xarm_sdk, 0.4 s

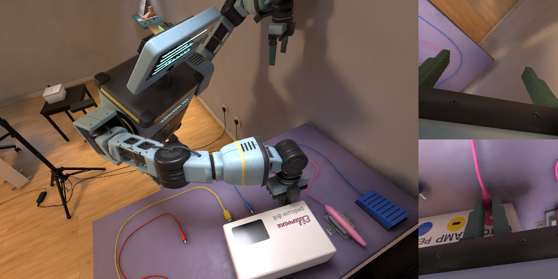R 684 -84 44, 9 -8 -99, 64 76 0, 13. L 477 329 338, 0 0 -100, 0 100 0, 110. Base. Camera 728 -449 681, -47 54 -69, 82 55 -13
right.set_servo_cartesian([683.6, -84.4, 44.0, 179.9, 6.9, 139.9])
right.set_gripper_position(97)
left.set_servo_cartesian([477.4, 328.6, 338.1, -180.0, 0.0, -180.0])
left.set_gripper_position(850)
base.move(0.0, 0.0, 0.0)

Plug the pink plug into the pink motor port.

right.set_servo_cartesian([697.4, -96.0, 43.2, 180.2, 7.3, 138.0])
right.set_gripper_position(0)
left.set_servo_cartesian([477.2, 328.0, 338.4, -180.0, 0.0, -180.0])
base.move(-0.5, 0.1, 0.0)
